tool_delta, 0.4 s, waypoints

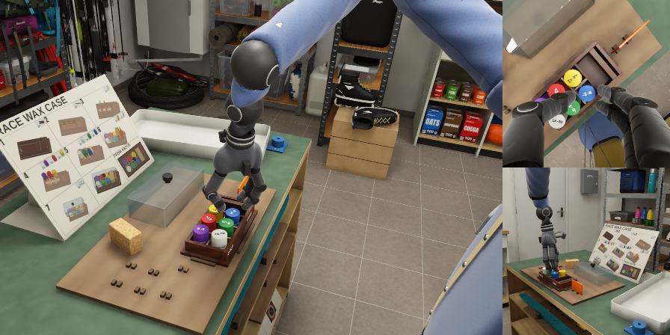R -9 583 828, -6 99 15, 90 -2 44, 36, tips 0 -30 177, 15 29 178, -15 29 178. Camera 687, 3 51 86, 100 -6 0

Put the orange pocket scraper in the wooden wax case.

R514510489508515511487t500507500i500492500m500493500
